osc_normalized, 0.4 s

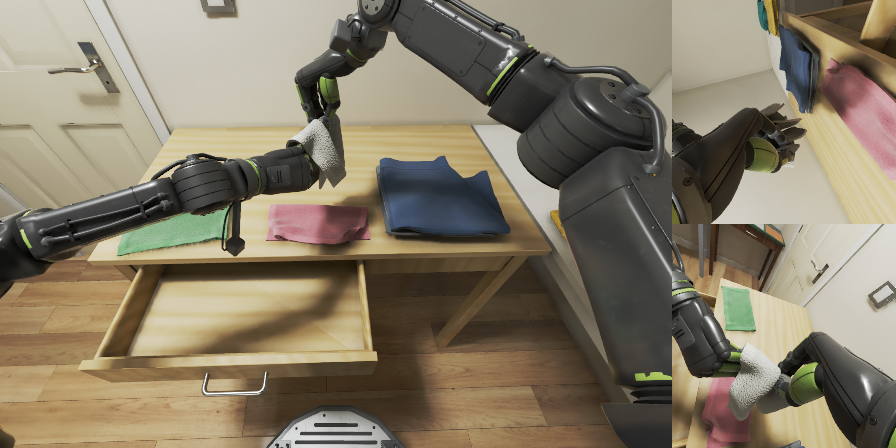R 601 39 1069, -5 4 -100, 47 88 1, 4, tips 13 29 124, 22 48 125, 3 49 126, -13 47 122, -28 49 109. L 558 88 984, 87 6 -49, -6 100 0, 0, tips 15 -39 125, 20 -53 126, 2 -49 126, -12 -47 122, -28 -49 110. Base. Head 0 49. Camera 102 1 1346, 66 0 -75, 0 -100 0

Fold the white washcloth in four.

[-0.035, -0.004, 0.323, 0.000, -0.071, 0.001, 1.00, 0.000, 0.000, 0.000, 0.000, 0.000, 0.000, 0.000, 0.000, 0.000, 0.000, 0.000, 0.000, 0.000, 0.000, 0.000, -0.041, 0.003, 0.366, -0.001, 0.083, 0.015, 1.00, 0.000, 0.000, 0.000, 0.000, 0.000, 0.000, 0.000, 0.000, 0.000, 0.000, 0.000, 0.000, 0.000, 0.000, 0.000, 0.000, 0.000, 0.000, 0.000, 0.000]
